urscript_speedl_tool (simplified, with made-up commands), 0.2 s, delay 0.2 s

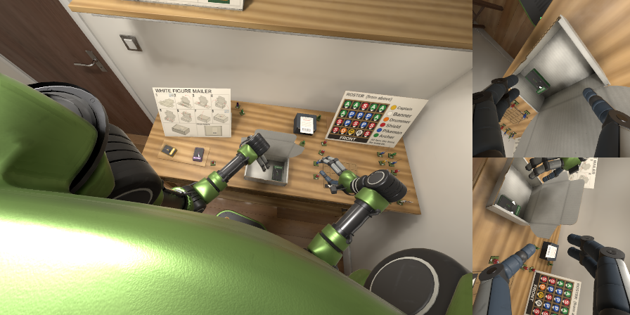R 364 704 254, -42 56 72, -23 -83 51, 50, tips 0 -34 146, 12 33 146, -12 33 147. L 119 862 348, 31 94 -14, -49 28 83, 100, tips 0 59 145, 12 -58 147, -12 -58 147. Base. Head 22 67. Camera 999, 0 92 39, 100 0 0

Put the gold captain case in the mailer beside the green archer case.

right: speedl(in_tool([0.000, 0.000, 0.000, 0.00, 0.00, 0.00]), a=5)
right: rq_move(154)
right: set_thumb([0.000, 0.000, 0.000])
right: set_index([0.000, 0.000, 0.000])
right: set_middle([0.000, 0.000, 0.000])
left: speedl(in_tool([0.062, 0.220, -0.107, 0.07, -0.75, -1.73]), a=5)
left: rq_move(51)
left: set_thumb([0.000, 0.000, 0.000])
left: set_index([0.000, 0.000, 0.000])
left: set_middle([0.000, 0.000, 0.000])
set_base([0.000, 0.000, 0.00])
set_head([0.00, 0.00])
